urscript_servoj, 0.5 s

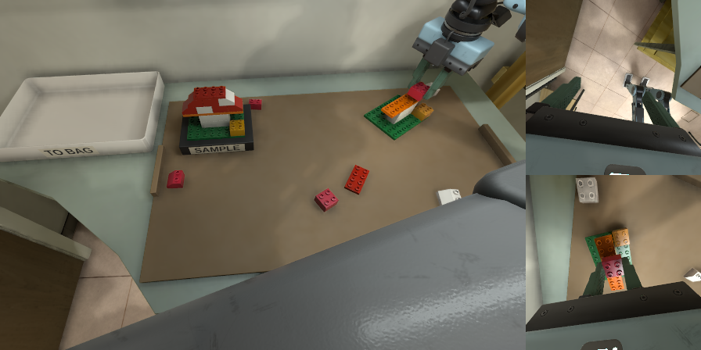R joints 132 74 -105 90 -87 87 -89, 497 -506 93, 1 0 -100, -97 -26 -1, 30. L joints 28 99 8 137 101 -87 47, 332 374 136, 0 0 -100, 0 -100 0, 110. Torso joints 367. Base. Head -20 58. Camera 193 -23 454, 50 -18 -85, -34 -94 0
servoj([2.3021, 1.2846, -1.8243, 1.5776, -1.5177, 1.5103, -1.5471]) # right
rq_move(184) # right
servoj([0.4821, 1.7310, 0.1398, 2.3875, 1.7547, -1.5239, 0.8280]) # left
rq_move(0) # left
set_torso([0.367])
set_base([0.000, 0.000, 0.0000])
set_head([-0.3490, 1.0135])

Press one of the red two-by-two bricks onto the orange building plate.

servoj([2.2969, 1.2578, -1.8374, 1.5532, -1.5127, 1.4896, -1.5466]) # right
rq_move(255) # right
servoj([0.4842, 1.7300, 0.1403, 2.3874, 1.7559, -1.5255, 0.8278]) # left
